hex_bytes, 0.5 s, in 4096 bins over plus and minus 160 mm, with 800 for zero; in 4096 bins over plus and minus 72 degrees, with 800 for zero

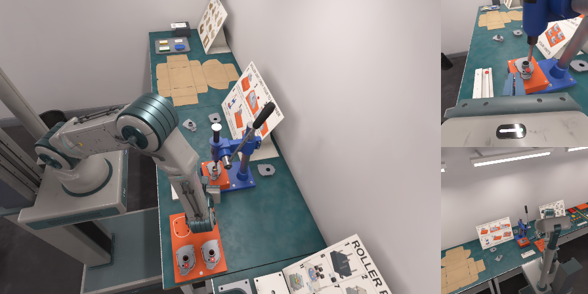R -39 768 471, 0 45 89, 100 -3 1, 2. Camera 888, 2 77 64, 100 -2 0

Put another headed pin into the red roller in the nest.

85B9BBA4B7F17F8844FED
